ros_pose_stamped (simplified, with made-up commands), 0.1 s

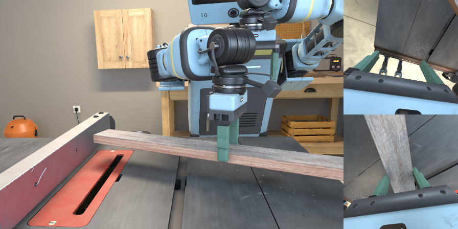R 664 -126 1034, 1 -2 -100, 90 -44 1, 60. L 432 -21 1162, 0 0 -100, 0 -100 0, 110. Camera 1226 -233 1237, -98 -1 -22, -1 100 -3
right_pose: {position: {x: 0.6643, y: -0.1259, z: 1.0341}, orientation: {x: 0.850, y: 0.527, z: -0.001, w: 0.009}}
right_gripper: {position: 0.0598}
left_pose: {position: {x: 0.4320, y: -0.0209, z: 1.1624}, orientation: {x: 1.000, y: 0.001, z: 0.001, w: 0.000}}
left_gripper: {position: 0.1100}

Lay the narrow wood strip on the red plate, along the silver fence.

right_pose: {position: {x: 0.6634, y: -0.1454, z: 1.0341}, orientation: {x: 0.886, y: 0.463, z: -0.002, w: 0.009}}
right_gripper: {position: 0.0452}
left_pose: {position: {x: 0.4319, y: -0.0207, z: 1.1615}, orientation: {x: 1.000, y: 0.001, z: 0.000, w: 0.000}}
